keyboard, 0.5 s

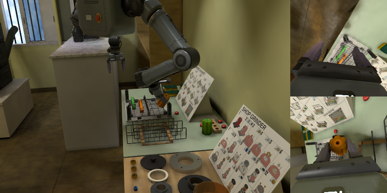R 89 568 1552, 44 75 50, 12 51 -85, 53. L -224 491 1938, 0 100 0, 91 0 43, 94. Base. Camera 742, -2 34 94, 100 4 0

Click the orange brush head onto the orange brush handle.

R> a60 f1 w102 i11 e19 j24 x10 L> d40 s7 e3 x40
